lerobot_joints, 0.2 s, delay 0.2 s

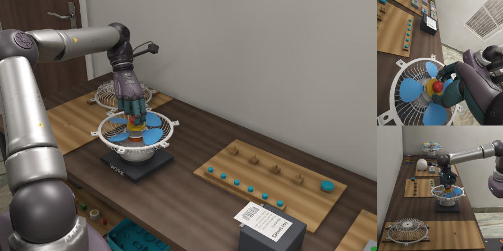R joints -63 56 -59 66 17 103 127, 493 214 159, -1 0 -100, -46 -89 1, 39, tips 15 20 124, 24 74 125, 6 74 125, -10 41 64, -21 39 57. Torso joints 635. Base. Camera -205 -542 751, 67 53 -52, 64 -77 3
{"j1.pos": -63.0, "j2.pos": 56.0, "j3.pos": -58.8, "j4.pos": 66.5, "j5.pos": 16.8, "j6.pos": 103.4, "j7.pos": 126.8, "grip.pos": 41, "thumb_x.pos": 14.6, "thumb_y.pos": 19.6, "thumb_z.pos": 124.3, "index_x.pos": 24.3, "index_y.pos": 73.9, "index_z.pos": 125.4, "middle_x.pos": 6.4, "middle_y.pos": 73.9, "middle_z.pos": 125.1, "ring_x.pos": -9.8, "ring_y.pos": 40.7, "ring_z.pos": 63.5, "little_x.pos": -21.4, "little_y.pos": 39.3, "little_z.pos": 57.3, "t1.pos": 635.0, "forward.pos": 0.0, "left.pos": 0.0, "turn_left.pos": 0.0}

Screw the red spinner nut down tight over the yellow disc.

{"j1.pos": -75.6, "j2.pos": 45.1, "j3.pos": -57.6, "j4.pos": 84.9, "j5.pos": 0.3, "j6.pos": 73.8, "j7.pos": 98.9, "grip.pos": 40, "thumb_x.pos": 14.6, "thumb_y.pos": 20.2, "thumb_z.pos": 124.3, "index_x.pos": 24.3, "index_y.pos": 74.4, "index_z.pos": 124.8, "middle_x.pos": 5.7, "middle_y.pos": 74.4, "middle_z.pos": 124.9, "ring_x.pos": -9.8, "ring_y.pos": 39.9, "ring_z.pos": 65.5, "little_x.pos": -21.4, "little_y.pos": 39.3, "little_z.pos": 59.7, "t1.pos": 635.2, "forward.pos": 0.0, "left.pos": 0.2, "turn_left.pos": 0.0}
